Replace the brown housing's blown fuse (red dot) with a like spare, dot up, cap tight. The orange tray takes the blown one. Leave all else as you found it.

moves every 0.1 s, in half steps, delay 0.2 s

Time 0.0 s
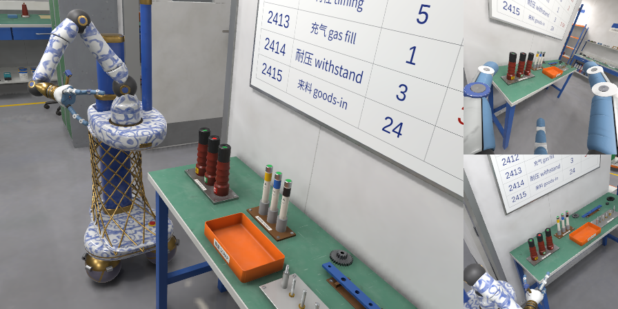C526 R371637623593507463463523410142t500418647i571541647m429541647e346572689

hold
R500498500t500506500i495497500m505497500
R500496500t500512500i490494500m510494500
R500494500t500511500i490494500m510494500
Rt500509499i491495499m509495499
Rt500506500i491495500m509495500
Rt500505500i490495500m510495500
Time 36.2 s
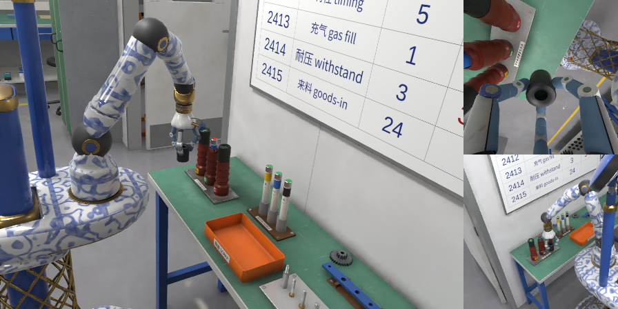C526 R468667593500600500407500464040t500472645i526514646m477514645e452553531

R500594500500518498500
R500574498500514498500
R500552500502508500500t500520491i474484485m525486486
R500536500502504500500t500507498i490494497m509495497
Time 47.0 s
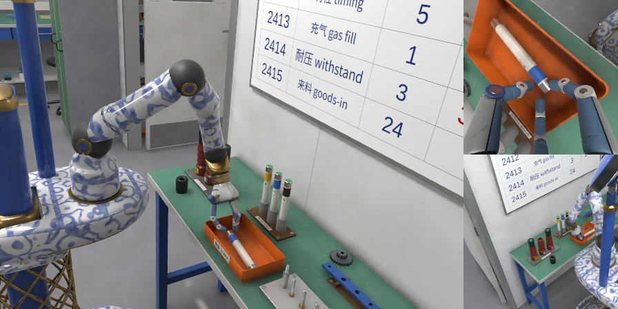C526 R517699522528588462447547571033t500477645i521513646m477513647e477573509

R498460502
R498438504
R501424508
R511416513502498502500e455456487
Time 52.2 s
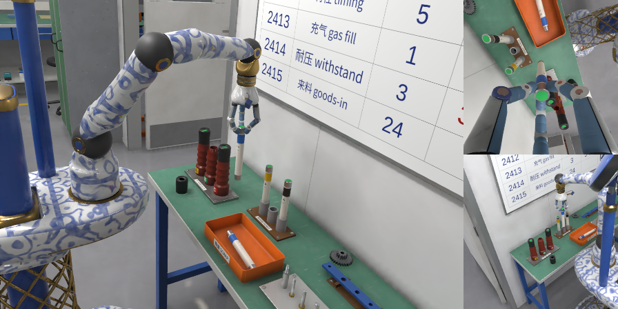C526 R518623556501600500410501543018t500485646i516509646m485509646e458556502

R443452576500486502500
R448458582502484502500
R458466589502486500500
R469470597500490500500m525487484
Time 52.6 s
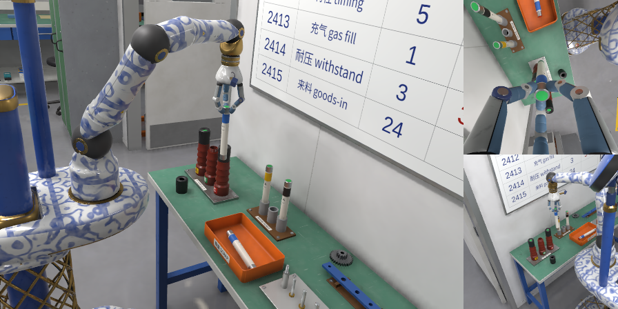C526 R505612572500600499406500534018t500485646i516509646m485509646e454553509

R481478604500490500500
R489488603500488500500
R494502589502490500500
R495516569502492500500
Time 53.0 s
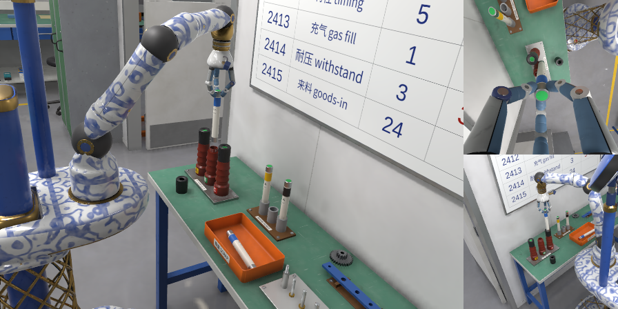C526 R498606593500600499403500525018t500485646i516509646m485509646e459556523

R497532540
R499546518
R500544504
R500536500e513506487
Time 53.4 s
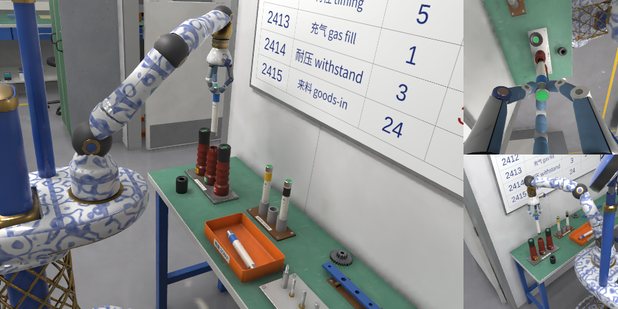C526 R497609608500600499402500519018t500485646i516509646m485509646e463563536

R500524498
R500510498
hold
R498498500
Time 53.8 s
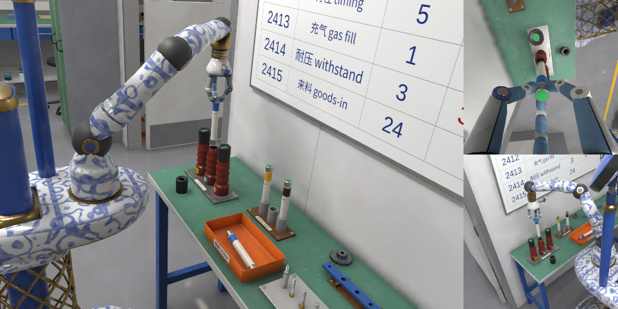C526 R497618609500600500402500519018t500485646i516509646m485509646e466564534

hold
hold
R502502496
R504508494
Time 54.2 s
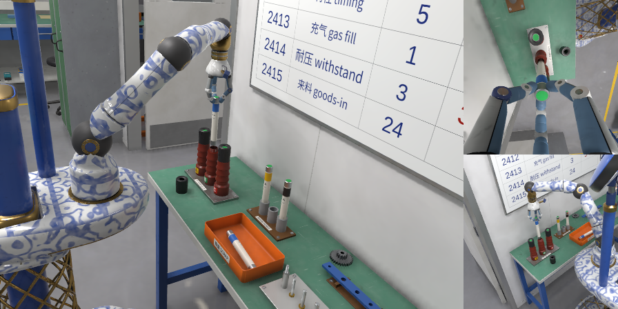C526 R497618609500600500402500519018t500485646i516509646m485509646e466564534

R504512494
R500512498
R500512500
R500512500
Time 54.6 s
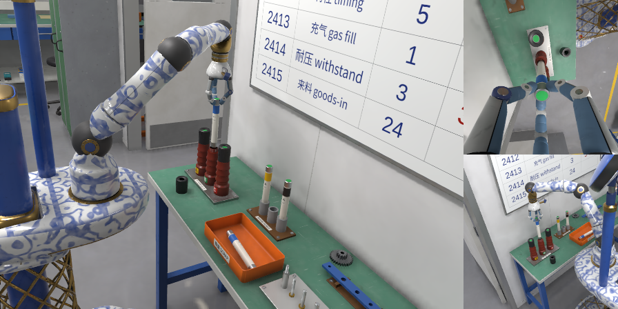C526 R497620608500600500402500519018t500485646i516509646m485509646e466564533

hold
Rt499520488i474486482m525488484
hold
hold
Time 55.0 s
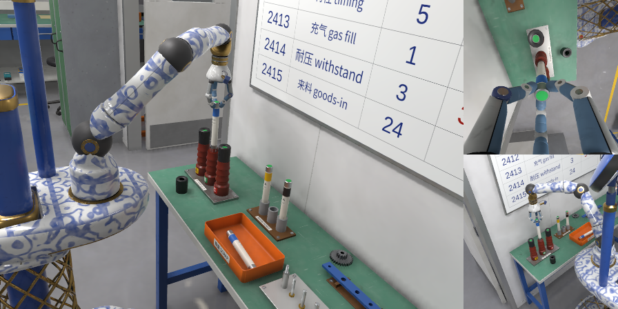C526 R497623608500600500402500519018t500485646i516509646m485509646e467564533

R500526500
R498556500500498500500
R500580500
R500592502
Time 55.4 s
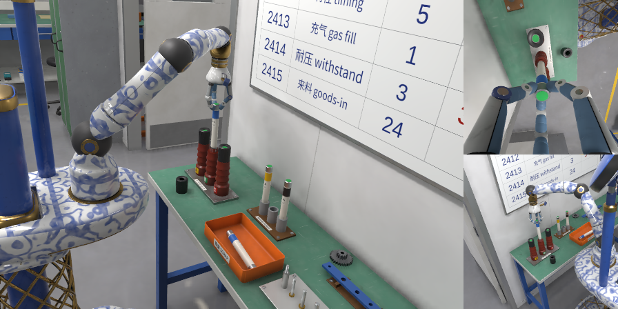C526 R497627608500600500402500519018t500485646i516510646m485510646e467565533

R498598502
R498594502
R498576500
R498558502t499515492i480489488m519490489e518522501
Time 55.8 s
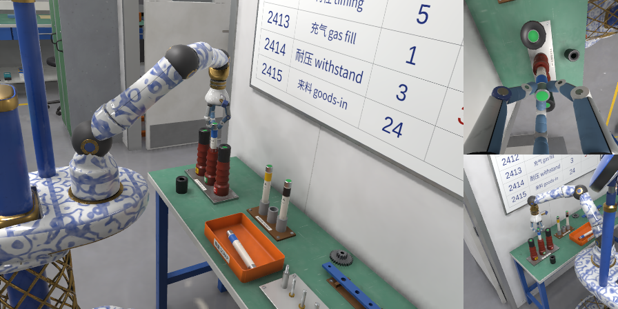C526 R497647608500600499402500519018t500485646i516510646m485510646e471569533

R498542502t500505498i493496497m507497497
R498530502t500499500i500501500m499500500
R498516500t500499500i501501500m499501500
Rt500499500i501501500m498501500
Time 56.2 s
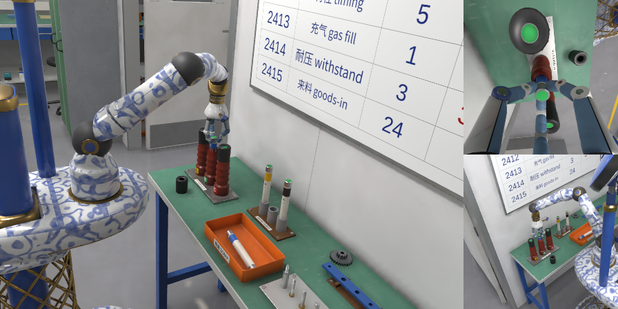C526 R497659609500600499402500519020t500484646i517510646m485510646e475574534

Rt500499500i501501500m498502500
Rt500494500i504503500m495503500
Rt500487499i509506499m491505500
Rt500488500i507504500m493504501
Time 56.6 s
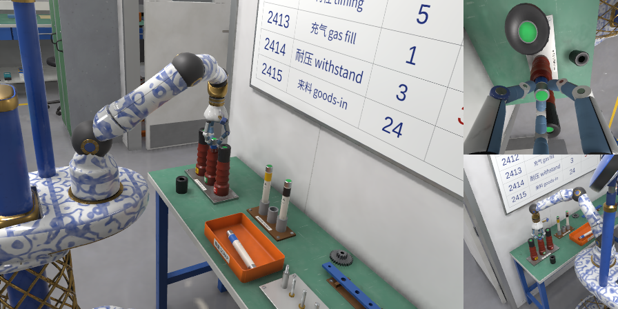C526 R497661609500600500402500519025t500482647i519511647m482511646e475574534

Rt500493500
R500496500m497501500
R500478500t500494500i506503500m493503500
R498456498t500491500i508504500m491504500
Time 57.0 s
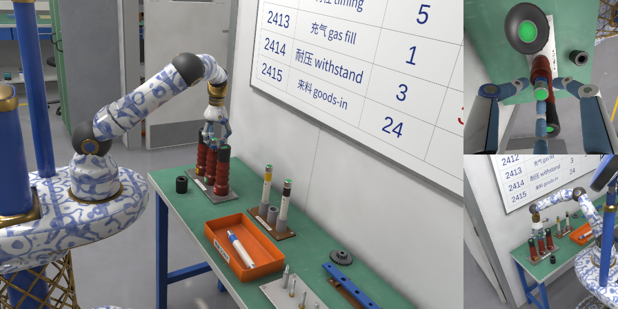C526 R497660609500600500402500519044t500470646i526515646m475515647e475574534

R483446489500496500500i507504500m493504500
R466448480500490500500
R441466466500482500500
R423490455500474500500
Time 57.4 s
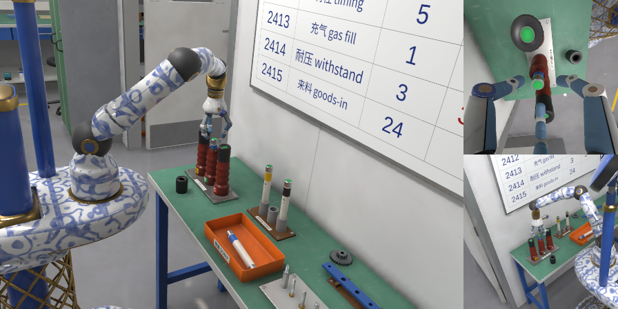C526 R495651607500600500401500517060t500461646i533519647m467519647e473570532

R414508450498470502500e473468454
R416520452498470502500e479478459
R431544461500468502500
R448568472500466502500
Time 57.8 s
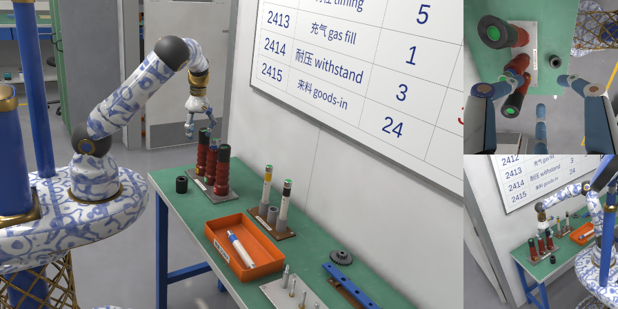C526 R478650598501600500400501497062t500461646i534519647m466519647e466562523

R469586484498470502500
R487596493498472502500
R496598498500474502500
R498592498502478500500
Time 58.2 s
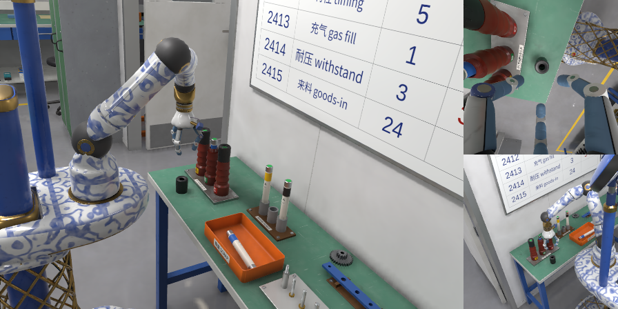C526 R469666593500600500403500474062t500461646i534519647m466520647e467562521

R498572500502482500500
R498550500500488500500
R500524498500494500500
R500506498
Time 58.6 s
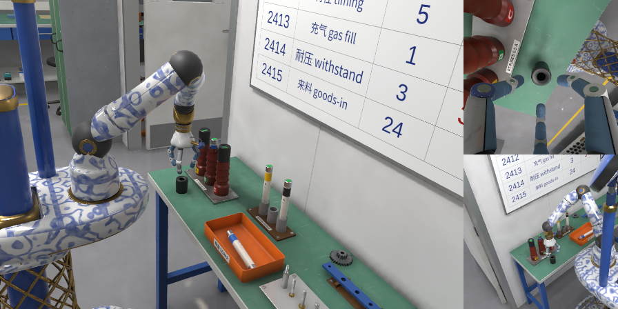C526 R468684593500600500409500460062t500461646i534519647m466520647e475572528

hold
hold
hold
hold
R502518500
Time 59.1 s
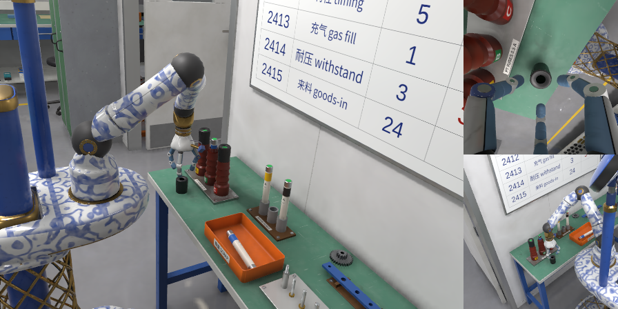C526 R468686593500600500409500458062t500461646i534519647m466520647e476573529

R504536498t500502500i498499500m502499500
R502542498t500503500i495497499m505497499e517526513
R500538498t500501500i498499500m502499500
R500536500t500504500i496498500m504498500
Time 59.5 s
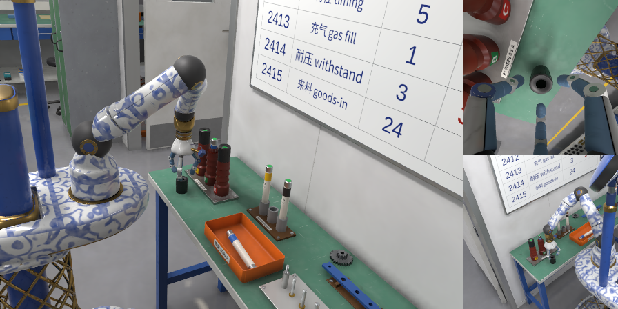C526 R469690592500600500409500458062t500461646i533519647m467519647e477575530

R500530500t500504500i496498500m503498500
R500516500t500504500m504498500
R500504500t500504500i496498500m504498500
Rt500504500i496498500m504498500
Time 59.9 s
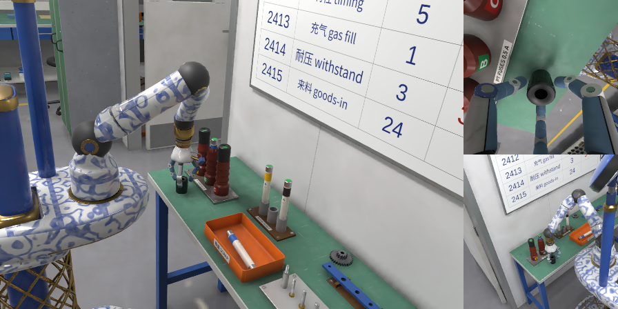C526 R469698592500600500409500458051t500466646i528517646m471517646e480580533

Rt500504500i496498500m504498500
Rt500504500i501500500m499500500
Rt500500501i499499500m501499500
R500494500t500510496i485492494m515492494
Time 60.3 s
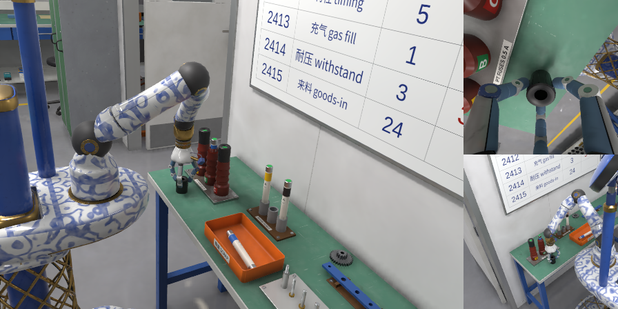C526 R469698592500600500409500458044t500470646i526515647m474515647e480580534

R500472498500496500500t500521491i472484485m528484485
R500444498500492500500t500528485i465480477m535480477
R500416500500490500500t500527486i466481478m534481478
R500400500500488500500t500526487m533481479e475456456
R500394500500486500500e475458454
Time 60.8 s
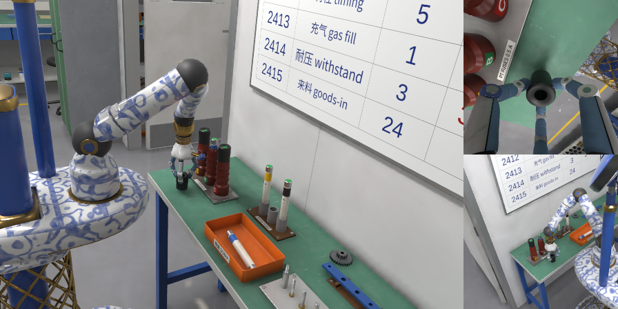C526 R469692592500600500410500455040t500472646i525514646m476514646e478577531

R502392500500484500500e473462458
R502390502498484500500
R502390502498486502500
R508394505500484502500
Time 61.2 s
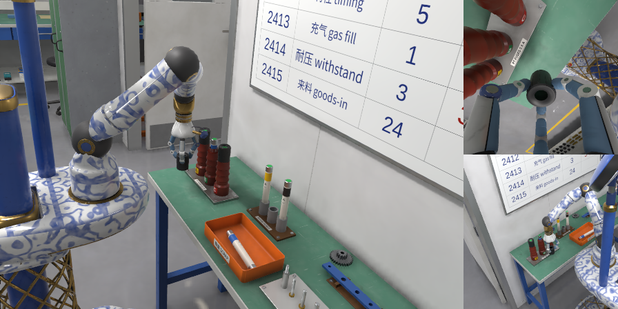C526 R469669592501600500415501447039t500473645i525514646m476515646e472567521

R523400514500482500500
R548420531498482500500
R573446545498482500500
R588474554500482500500
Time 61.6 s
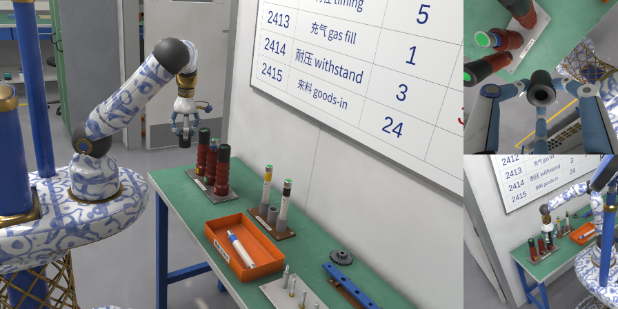C526 R471646593500600501423501437039t500473645i525514646m476515646e466561515

R592494553500482500500
R580510548500484500500e540554551
R563524538500486498500
R536544521502488498500
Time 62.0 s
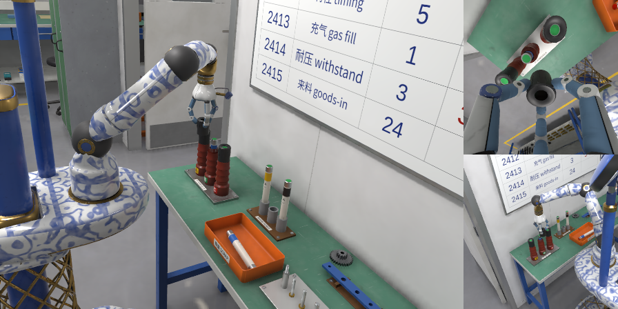C526 R488639604499600500432499427039t500473645i525514646m476515645e473569524

R513558507502490498500i465482478m532480479
R502556500
R500546500
R500528500
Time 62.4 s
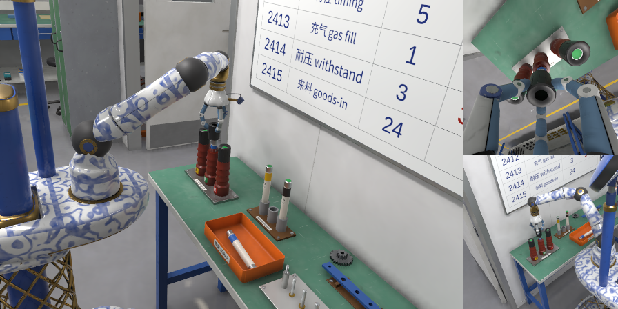C526 R497648609499600500439499421039t500473645i524514646m476515646e479577530

R500512500
hold
hold
hold
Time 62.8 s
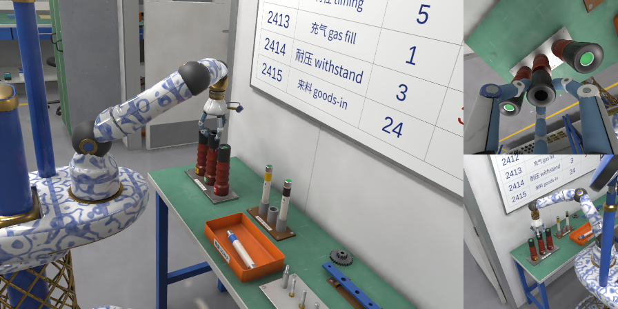C526 R497655609500600500439500420039t500473645i524514646m476514646e480579530

R500504496
R502508494
R502506496
R500504498
R500504500
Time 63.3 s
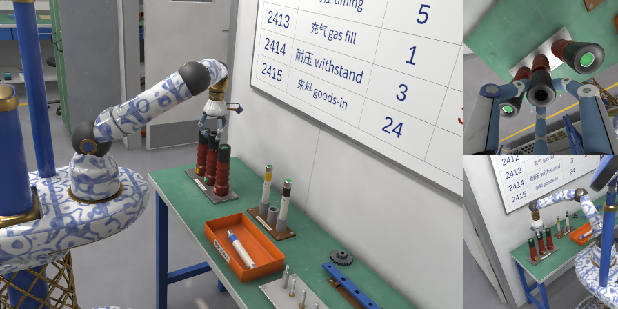C526 R497656608500600500439500421039t500473645i524514646m476514646e480579530

R500502502
hold
R498500500
R498500498
